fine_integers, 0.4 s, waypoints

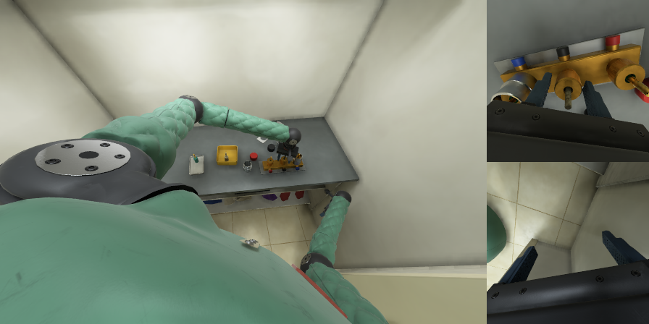R 732 -233 577, 0 0 -100, 95 -30 0, 110. L 728 154 866, 0 0 -100, -26 97 0, 54. Base. Head 34 55. Camera 124 43 1677, 46 31 -83, 56 -83 0
73186,-23254,57690,25320,18546,-9,11000,72785,15419,86609,-4107,31125,-38,5374,0,0,0,5912,9673

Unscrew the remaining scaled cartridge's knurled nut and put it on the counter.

73165,-23261,57715,25318,18545,-6,11000,72773,15446,86695,358,31407,-66,5374,-3,6,-1,5905,9670
